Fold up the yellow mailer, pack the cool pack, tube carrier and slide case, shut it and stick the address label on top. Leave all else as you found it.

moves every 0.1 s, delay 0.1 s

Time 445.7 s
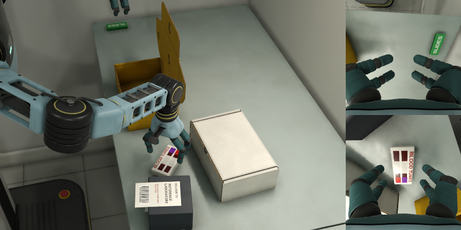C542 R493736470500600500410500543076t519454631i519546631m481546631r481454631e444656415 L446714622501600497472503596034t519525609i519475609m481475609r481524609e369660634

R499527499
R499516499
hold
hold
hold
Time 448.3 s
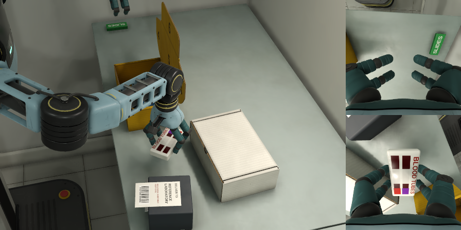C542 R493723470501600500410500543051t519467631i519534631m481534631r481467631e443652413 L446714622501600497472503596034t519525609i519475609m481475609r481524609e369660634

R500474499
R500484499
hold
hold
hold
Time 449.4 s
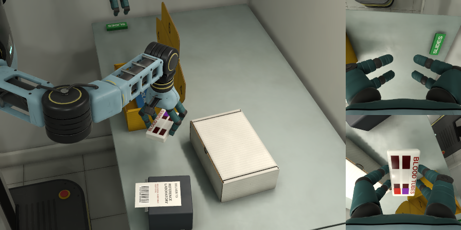C542 R488715482500600500406500535050t519467631i519534631m481534631r481467631e447649419 L446714622501600497472503596034t519525609i519475609m481475609r481524609e369660634

R474500557501480500500
R475501558501478500500e517498542
R478502559501477500500
R480503559501478500500
R483505560501479500500
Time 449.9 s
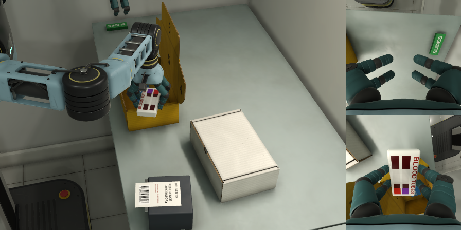C542 R478715507500600500400500505050t519467631i519534631m481534631r481467631e454649438 L446714623501600497472503596034t519525609i519475609m481475609r481524609e369660634

R486507560501480500500
R489508558501483500500
R492508553501486500500
R494507542501490500500
R496505531501494499500
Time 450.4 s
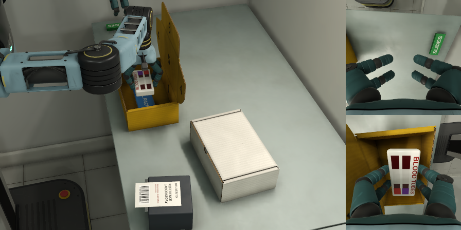C542 R473718530499600500402499480050t519467631i519534631m481534631r481467631e456651457 L446714623501600497472503596034t519525609i519475609m481475609r481524609e369660634

R498503517501497499500
hold
hold
hold
hold
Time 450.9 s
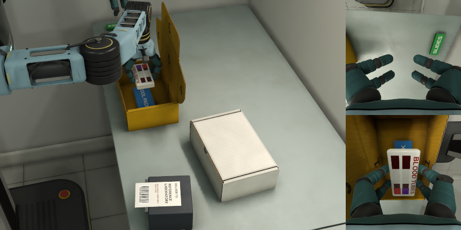C542 R472720539500600500403500474050t519467631i519534631m481534631r481467631e455653465 L446714623501600497472503596034t519525609i519475609m481475609r481524609e369660634

hold
hold
R500499498
R500499497
hold
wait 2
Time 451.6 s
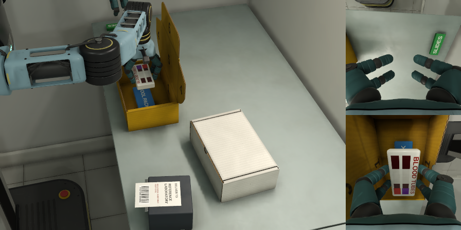C542 R472720539500600500403500474050t519467631i519534631m481534631r481467631e455653464 L446714623501600497472504596034t519525609i519475609m481475609r481524609e369660634

R499508499
R499518498
R499531498
R500538498
R499538498
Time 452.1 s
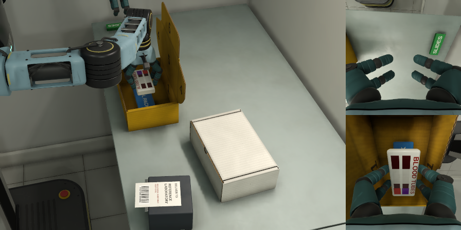C542 R472729538500600500403500474050t519467631i519534631m481534631r481467631e455657465 L446714623501600497472503596034t519525609i519475609m481475609r481524609e369660634

R499532499
R499524499
R499518498
R499510499
hold
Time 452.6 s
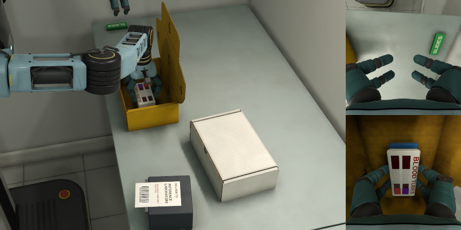C542 R472740538500600500403500474050t519467631i519534631m481534631r481467631e454662467 L446714623501600497472504596034t519525609i519475609m481475609r481524609e369660634

R499501499
hold
hold
R500499499
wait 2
R499500499
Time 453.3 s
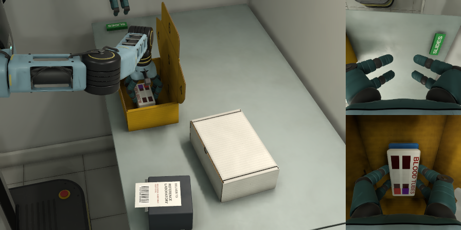C542 R472740538500600500403500474050t519467631i519534631m481534631r481467631e454663467 L446714623501600497472504596034t519525609i519475609m481475609r481524609e369660634

R499499499
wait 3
Rt500507499i500488498m500489498r500511498
Rt500502500i500497500m500497500r500503500
Rt500499500i500501500m500501500r500499500
Rt500497500i500503500m500503500r500496500
Rt500494500i500505500m500505500r500494500
Rt500488500i500512500m500512500r500488500
Rt500490500i500509500m500509500r500491500
Rt500494500i500506500m500506500r500494500
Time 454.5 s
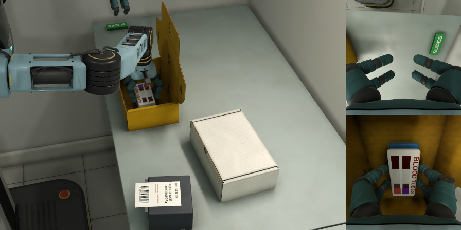C542 R472740538500600500403500474063t519461631i519540631m481539631r481461631e454663467 L446714623501600497472504596034t519525609i519475609m481475609r481524609e369660634

Ri500501500
hold
R499498499
R499493499
R499484499
R499471498
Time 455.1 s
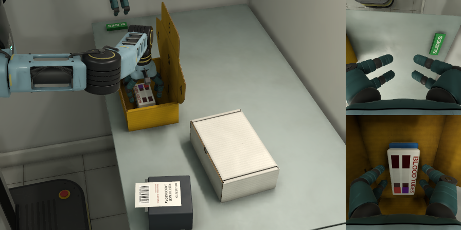C542 R472739538500600500403500474074t519455631i519545631m481545631r481455631e454662467 L446714623501600497472504596034t519525609i519475609m481475609r481524609e369660634

R499461498
R499456498
R499457499
R500465499
R500474499
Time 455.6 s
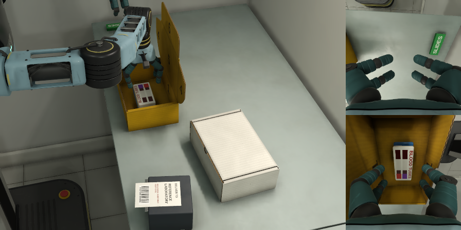C542 R472721538500600501403500474074t519455631i519545631m481545631r481455631e455654464 L446714623501600497472504596034t519525609i519475609m481475609r481524609e369660634

R500485499
hold
hold
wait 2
Lt500502503i500498503m500498503r500503503
Lt500512513i500489513m500488513r500512513
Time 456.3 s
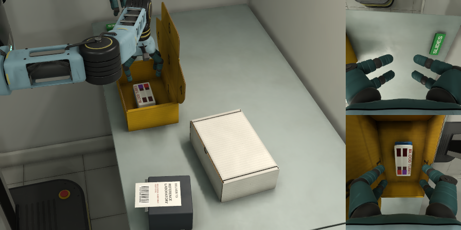C542 R472717538500600500403500474074t519455631i519545631m481545631r481455631e455652464 L446714623501600497472504596034t519525610i519475610m481475610r481525609e369660634

Lt500525520i500473520m500473520r500527521
Lt500534518i500464518m500464518r500536519
Lt500527510i500469511m500469511r500532511
hold
Lt500508500
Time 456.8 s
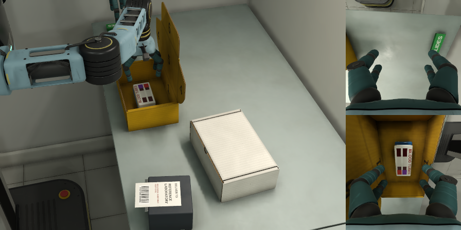C542 R472717538500600500403500474074t519455631i519545631m481545631r481455631e455652464 L446714623501600497472504596106t519561631i519439631m481439631r481561631e369660634

Li500497500
Lt500502500i500501500m500501500r500499500
R499499493 L498501503t500488500i500512500m500512500r500488500
R500499483 L496505510t500488500
R503498468 L493510521501501500500t500489500i500511500m500511500r500489500
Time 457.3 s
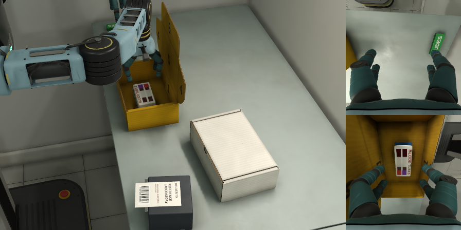C542 R472717537500600500403500474074t519455631i519545631m481545631r481455631e455652463 L446715623501600496472504596104t519560632i519440632m481440632r481561632e369660634

R507497455 L490515531501502500500t500490499i500510499m500510499r500489499
R510496444 L487519540502503500500t500489500i500510500m500510500r500489500
R511496438 L486521546502503500500t500489500i500511500m500510500r500489500
R510496436 L485522547502503500500t500488500i500511500m500511500r500488500
R509496438 L486521545502503500500t500495500i500511500m500511500r500489500
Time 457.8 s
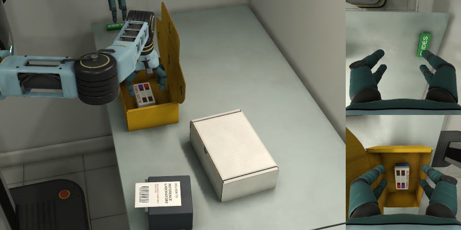C542 R476716514500600501403501474074t519455631i519545631m481545631r481455631e455650440 L441723641500600498476502597069t519542631i519457632m481456632r481543631e365660635

R508496446 L488518538502502500500t500495500i500504500r500496500
R506497458 L491513529502501500500t500496500i500504500m500504500r500495500
R504498473 L494508518t500498500
R501499486 Lt500493499i500512499m500510499r500488499
Lt500496499i500505499m500506499r500495499
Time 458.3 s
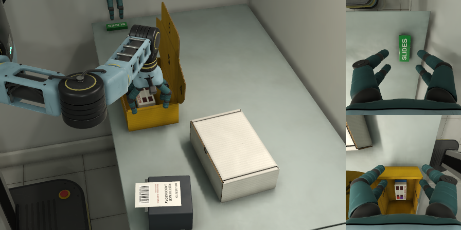C542 R479715498500600501403500474074t519455631i519545631m481545631r481455631e451650427 L437729653500600499478501598057t519536631i519463631m481463632r481536631e364661635

R499500498 Lt500490499i500513498m500515498r500487498
Lt500503500i500496500m500496500r500504500
hold
Lr500508501
hold
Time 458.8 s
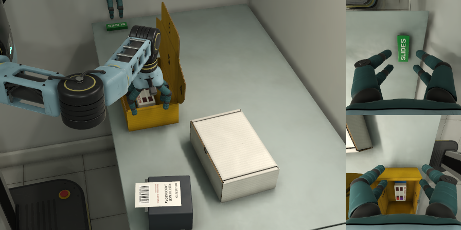C542 R479715497500600500403500474074t519455631i519545631m481545631r481455631e450650426 L437729654500600500478500598051t519534631i519467631m481468631r481532631e364661635

L499503499
L499512499
L499522499
L498531499
L498533499
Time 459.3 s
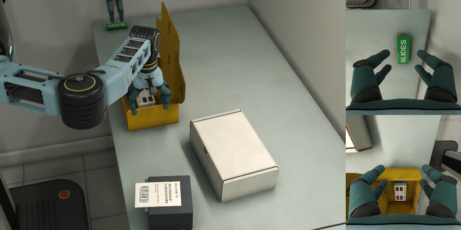C542 R479715497500600500403500474074t519455631i519545631m481545631r481455631e451650426 L437736654500600500478500598054t519535631i519465631m481465631r481535631e365663634

L499530498
L499521499
hold
L499503499
hold
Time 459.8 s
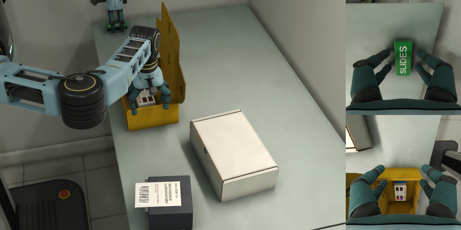C542 R479715497500600500403500474074t519455631i519545631m481545631r481455631e451650426 L437745654500600500478500598054t519535631i519465631m481465631r481535631e366666634

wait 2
Lt500488500i500512500m500512500r500488500
hold
Lt500488500i500512500m500512500r500488500
Lt500499500i500502499m500503499r500497499
Lt500496499i500508498m500508498r500492498
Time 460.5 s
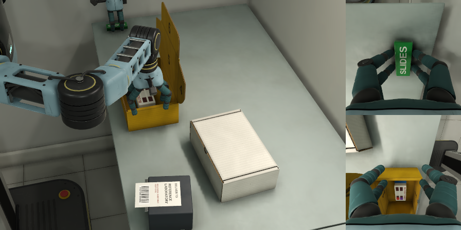C542 R479715497500600500403500474074t519455631i519545631m481545631r481455631e451650426 L437745654500600500478500598033t519524631i519475631m481475631r481525631e366666634

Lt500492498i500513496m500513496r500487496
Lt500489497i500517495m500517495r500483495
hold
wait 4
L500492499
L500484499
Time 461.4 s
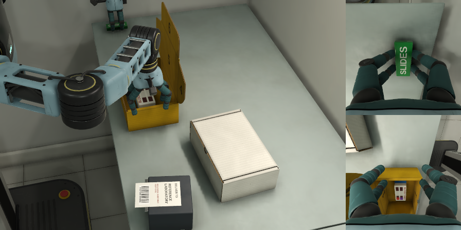C542 R479715497500600500403500474074t519455631i519545631m481545631r481455631e451650426 L437745654500600500478500598029t519523630i519477630m481477631r481522631e366666634

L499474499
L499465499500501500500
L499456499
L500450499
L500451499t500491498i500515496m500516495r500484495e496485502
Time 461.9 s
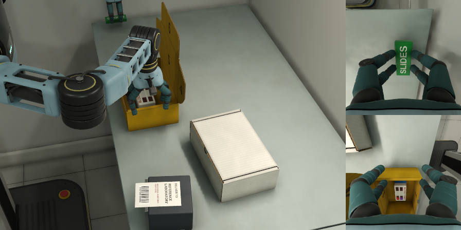C542 R479715497500600500403500474074t519455631i519545631m481545631r481455631e451650426 L437734654500600500478500598026t519521630i519479630m481478630r481522631e364663634

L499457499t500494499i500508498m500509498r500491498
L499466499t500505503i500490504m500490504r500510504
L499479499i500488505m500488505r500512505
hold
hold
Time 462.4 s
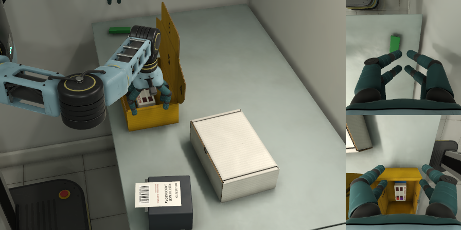C542 R479715497500600500403500474074t519455631i519545631m481545631r481455631e451650426 L437717654500600500479500598013t519516630i519487629m481487629r481513629e362658635

hold
L500506496500502500500t500509500i500491500m500491500r500509500
L502514493500504500500t500516500i500484500m500484500r500517500
L504526488500507500500t500515500i500485500m500485500
L506534484500509500500
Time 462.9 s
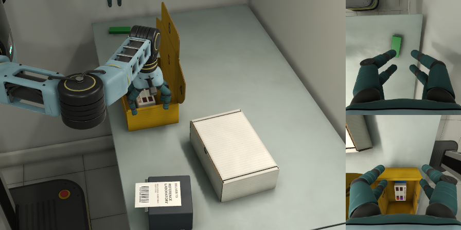C542 R479715497500600500403500474074t519455631i519545631m481545631r481455631e451650426 L437719652500600500481500598041t519529631i519472631m481472631r481528631e363659635

L508541481500511499500
L508544481500511499500
L506543485501508499500
L503538491501505500500
L500531496
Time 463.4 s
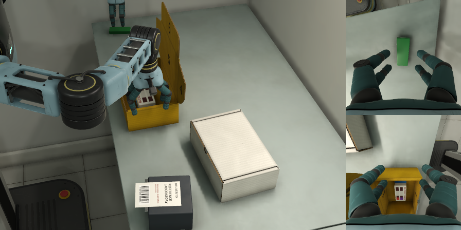C542 R479715497500600500403500474074t519455631i519545631m481545631r481455631e451650426 L441736646500600500495500600053t519535631i519466631m481465631r481535631e367664634

L499523498
L499513499
hold
hold
hold
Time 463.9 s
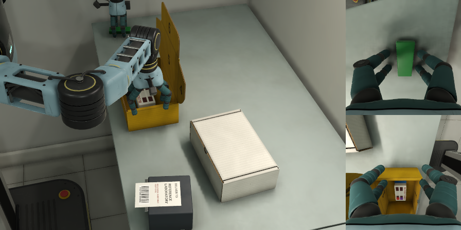C542 R479715497500600500403500474074t519455631i519545631m481545631r481455631e451650426 L441745645500600500497500600053t519535631i519465631m481465631r481535631e369667633

Lt500488500i500512500m500512500r500488500
hold
Lt500488500i500512500m500512500r500488500
Lt500498499i500503499m500503499r500497499
Lt500495499i500507498m500507498r500493498
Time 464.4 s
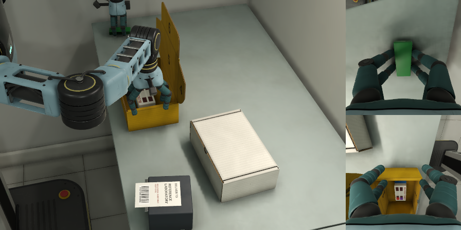C542 R479715497500600500403500474074t519455631i519545631m481545631r481455631e451650426 L441745645500600500497500600033t519524631i519475631m481476631r481525631e369667633

Lt500493498i500512497m500511497r500489497
Lt500491498i500514497m500513497r500487497
Lr500488497
Lm500511497
Li500512496
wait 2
L499493499
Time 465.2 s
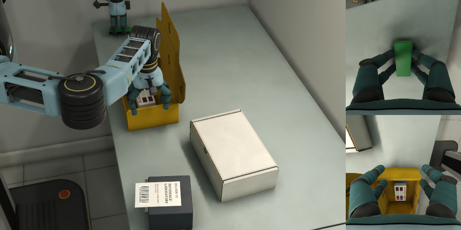C542 R479715497500600500403500474074t519455631i519545631m481545631r481455631e451650426 L441745645500600500497500600029t519522631i519477631m481478631r481523631e369667633

L499485499
L500474499
L500465499
L499455499
L499450499
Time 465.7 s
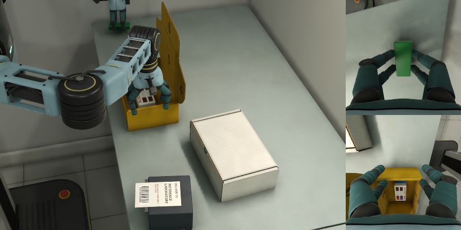C542 R479715497500600500403500474074t519455631i519545631m481545631r481455631e451650426 L441738645500600500497500600029t519522631i519477631m481478631r481523631e367665634

L499450499
L500455499
L499465499
L500474499
L499485499
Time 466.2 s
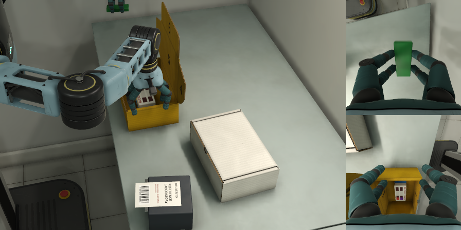C542 R479715497500600500403500474074t519455631i519545631m481545631r481455631e451650426 L441718645500600500497500600029t519522631i519477631m481478631r481523631e365660635

L499492499
hold
hold
hold
L502500489500501500500e503496500
L505501478500504500500e505499499
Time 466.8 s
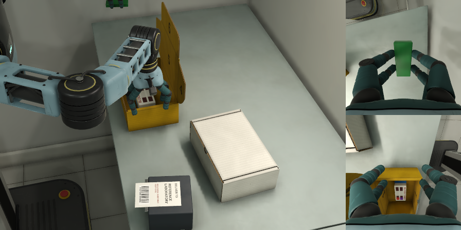C542 R479715497500600500403500474074t519455631i519545631m481545631r481455631e451650426 L441715645500600500497500600029t519522631i519477631m481478631r481523631e365659635

L509501462500508500500e508500499
L512503450500512500500
L514503441500516500500
L514503436499519500500
L514502435499523500500
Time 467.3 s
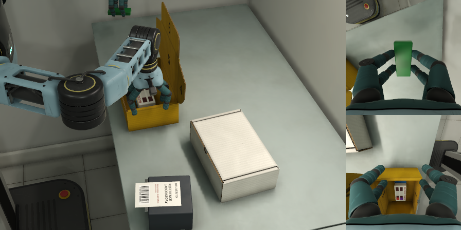C542 R479715497500600500403500474074t519455631i519545631m481545631r481455631e450651426 L446716627500600501512499599029t519522631i519477631m481478631r481523631e371660634

L514502434499525500500
L514501434499527500500
L513501434499528500500
L513500434499529499500
L514500434499529499500
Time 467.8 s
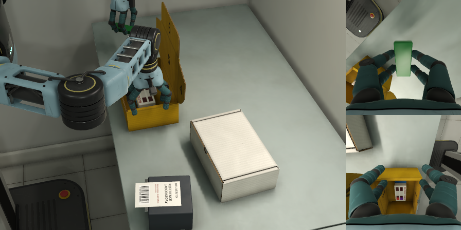C542 R479715497500600500403500474074t519455631i519545631m481545631r481455631e451651426 L452717598500600500549500587029t519522631i519477631m481478631r481523631e384664629

L515500435500529500500
L516500435500529500500e542503472
L517501435500528500500
L518502436499526499500
L520504437499524499500
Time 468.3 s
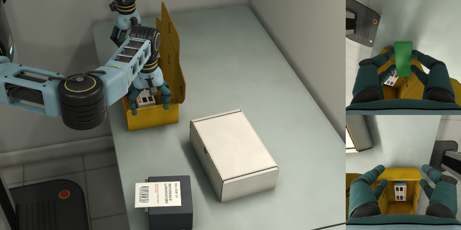C542 R479715497500600500403500474074t519455631i519545631m481545631r481455631e451650426 L459717573499600500579500561029t519522631i519477631m481478631r481523631e399665620

L521505438499522499500
L521506440499519499500
L520506445499516499500
L517505455500512499500
L512503468500507499500
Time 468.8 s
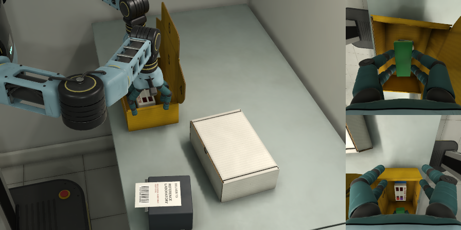C542 R479715497500600500403500474074t519455631i519545631m481545631r481455631e450650426 L469720544499600500595501531029t519522631i519477631m481478631r481523631e417667597

L507502482
L502501493499501499500
L500500499
hold
hold
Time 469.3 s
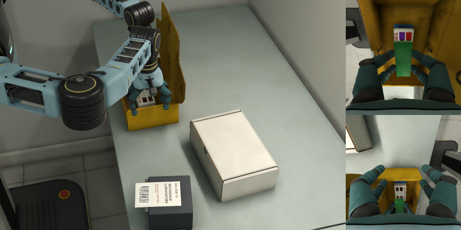C542 R479715497500600500403500474074t519455631i519545631m481545631r481455631e450650426 L472721537500600500597500526029t519522631i519477631m481478631r481523631e419668593

hold
hold
hold
L498500502
hold
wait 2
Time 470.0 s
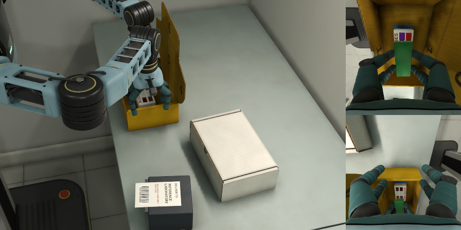C542 R479715497500600501403500474074t519455631i519545631m481545631r481455631e450650426 L472721538500600499597500526029t519522631i519477631m481478631r481523631e418668593

hold
L499506500
L499513500
L499522501
L500527501
L499527501e500507496
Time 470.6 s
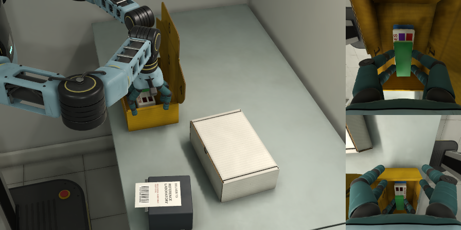C542 R479715497500600501403500474074t519455631i519545631m481545631r481455631e450650426 L472728538500600499597500526029t519522631i519477631m481478631r481523631e418670592

L499523500e500506496
L499517500
L499513500
L499508500
hold
